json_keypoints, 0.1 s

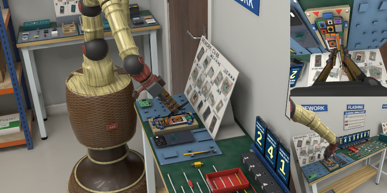R 571 196 874, 8 56 -82, -98 17 3, 13. Base. Camera 2009 -394 1782, -84 27 -48, 34 94 -7
{"arm": {"points": [561.8, 128.3, 972.9, 587.1, 192.9, 873.6, 554.9, 198.5, 874.5]}, "base": [0.0, 0.0, 0.000]}

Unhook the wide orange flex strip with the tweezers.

{"arm": {"points": [561.6, 127.6, 969.2, 586.8, 192.1, 869.9, 554.8, 197.7, 870.7]}}
